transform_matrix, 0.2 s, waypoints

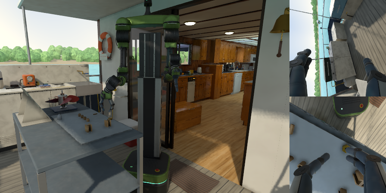R 472 -227 85, 0 -1 -100, 4 100 -1, 40, tips 0 -29 145, 12 28 146, -12 28 147. L 496 313 331, 91 20 -37, -36 -8 -93, 126, tips 0 75 145, 12 -74 147, -12 -74 147. Base. Camera 1697 361 456, -96 -22 -20, -23 97 0
right matrix: -0.999 0.037 -0.004 0.472 0.037 0.999 -0.007 -0.227 0.004 -0.007 -1.000 0.085; gripper: 0.040; thumb: 0.000 -0.029 0.145; index: 0.012 0.028 0.146; middle: -0.012 0.028 0.147
left matrix: 0.218 -0.360 0.907 0.496 -0.976 -0.078 0.203 0.313 -0.002 -0.930 -0.368 0.331; gripper: 0.126; thumb: 0.000 0.075 0.145; index: 0.012 -0.074 0.147; middle: -0.012 -0.074 0.147
base: 0.000 0.000 0.000

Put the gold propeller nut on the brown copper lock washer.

right matrix: -1.000 0.025 -0.006 0.481 0.025 1.000 0.001 -0.200 0.006 0.001 -1.000 0.068; thumb: 0.000 -0.029 0.146
left matrix: 0.217 -0.360 0.908 0.495 -0.976 -0.079 0.202 0.313 -0.001 -0.930 -0.368 0.331
